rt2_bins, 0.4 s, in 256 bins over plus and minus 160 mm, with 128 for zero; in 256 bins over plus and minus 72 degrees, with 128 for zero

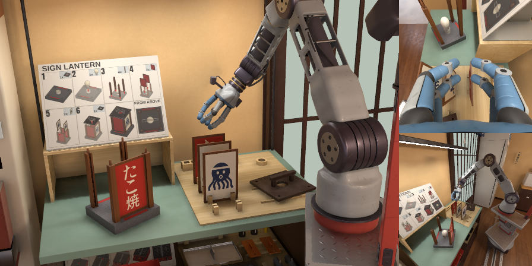R 685 -424 1056, 63 29 -72, 44 -90 2, 21, tips 18 -19 147, 18 18 147, -18 18 146, -18 -18 146. Base. Camera 371 1147 1621, 20 -91 -36, -98 -20 -3

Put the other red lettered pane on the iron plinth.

0 121 113 114 128 128 127 213 128 128 128 128 128 128 128 128 128 128 128 128 128 128 128
